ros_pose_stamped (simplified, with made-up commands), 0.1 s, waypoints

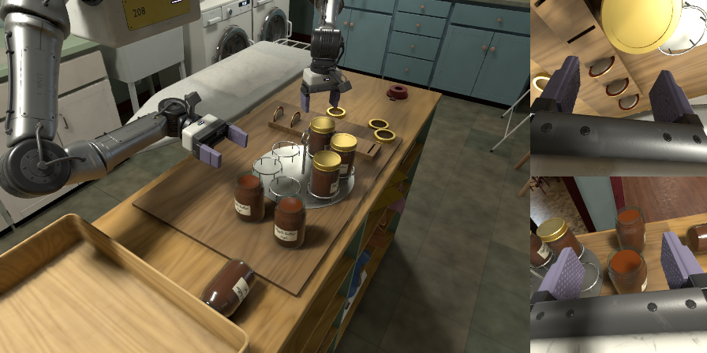R 390 -128 192, 99 0 -16, 0 -100 0, 87. L 436 230 165, 0 1 -100, -62 -78 0, 79. Base. Camera 837 -653 658, -43 65 -62, 83 56 0
right_pose: {position: {x: 0.3898, y: -0.1281, z: 0.1915}, orientation: {x: 0.760, y: -0.001, z: 0.649, w: 0.001}}
right_gripper: {position: 0.0869}
left_pose: {position: {x: 0.4360, y: 0.2300, z: 0.1654}, orientation: {x: -0.944, y: 0.331, z: 0.002, w: 0.003}}
left_gripper: {position: 0.0791}
base: {forward: 0.0000, left: 0.0000, turn_left: 0.000}

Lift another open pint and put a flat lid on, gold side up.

right_pose: {position: {x: 0.3890, y: -0.1277, z: 0.1928}, orientation: {x: 0.760, y: 0.003, z: 0.650, w: -0.002}}
left_pose: {position: {x: 0.4087, y: 0.2560, z: 0.1448}, orientation: {x: -0.978, y: 0.208, z: 0.002, w: 0.002}}
base: {forward: 0.0000, left: 0.0001, turn_left: 0.000}
